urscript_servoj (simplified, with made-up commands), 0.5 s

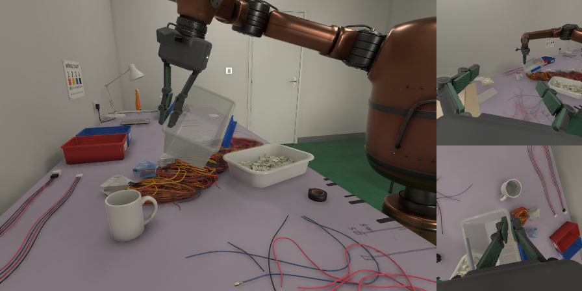R joints 94 85 -90 70 -92 86 -20, 611 -591 275, 10 -31 -94, 39 -86 33, 9. L joints 40 49 -4 107 -67 56 -58, 552 104 475, 31 -95 -7, -89 -26 -38, 138. Torso joints 391. Camera 1030 -198 373, -81 -50 -29, -52 85 -1
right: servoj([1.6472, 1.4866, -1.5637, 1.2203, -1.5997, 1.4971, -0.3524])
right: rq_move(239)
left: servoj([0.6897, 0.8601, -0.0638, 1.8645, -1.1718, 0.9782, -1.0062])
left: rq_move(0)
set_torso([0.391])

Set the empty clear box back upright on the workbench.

right: servoj([1.5393, 1.7143, -1.5160, 1.4834, -1.4025, 1.2995, -0.0017])
right: rq_move(255)
left: servoj([0.6894, 0.8610, -0.0637, 1.8653, -1.1726, 0.9775, -1.0050])
